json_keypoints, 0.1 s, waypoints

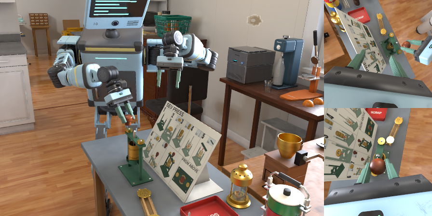R 631 121 255, 37 42 -83, 76 -65 1, 40. L 564 291 387, 51 -10 -85, -20 -98 -1, 70. Base. Camera 1843 210 765, -93 4 -35, 4 100 2
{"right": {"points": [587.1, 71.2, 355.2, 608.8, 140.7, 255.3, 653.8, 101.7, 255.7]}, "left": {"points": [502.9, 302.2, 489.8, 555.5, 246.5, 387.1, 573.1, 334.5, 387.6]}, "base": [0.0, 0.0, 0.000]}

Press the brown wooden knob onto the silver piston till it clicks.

{"right": {"points": [600.2, 83.4, 354.2, 624.8, 150.1, 254.4, 662.9, 117.9, 254.7]}, "left": {"points": [503.0, 302.1, 489.8, 555.3, 246.6, 386.9, 573.2, 334.5, 387.7]}, "base": [-0.3, 0.0, 0.000]}
